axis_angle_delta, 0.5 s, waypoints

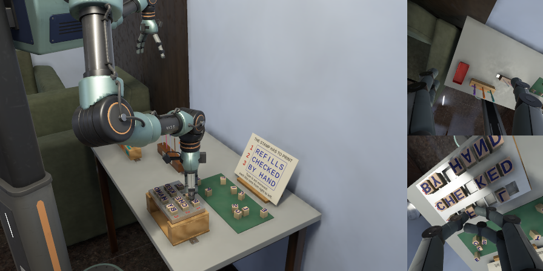R 233 -354 102, -5 -5 -100, 75 66 -7, 0, tips 0 -19 146, 12 7 144, -12 -12 128. L 656 237 375, 0 0 -100, 0 -100 0, 126, tips 0 75 145, 12 -74 147, -12 -74 147. Base. Camera -433 -934 733, 70 56 -44, 62 -78 -1

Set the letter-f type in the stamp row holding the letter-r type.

right position: 0.0 0.0 -0.1; rotation: -0.61 -0.56 0.56 0.1; thumb: 0.0 0.1 0.0; index: 0.0 0.3 0.0; middle: 0.0 0.0 0.0
left position: 0.0 0.0 0.0; rotation: 0.12 -0.99 0.05 0.1
base: 0.0 0.0 0.0
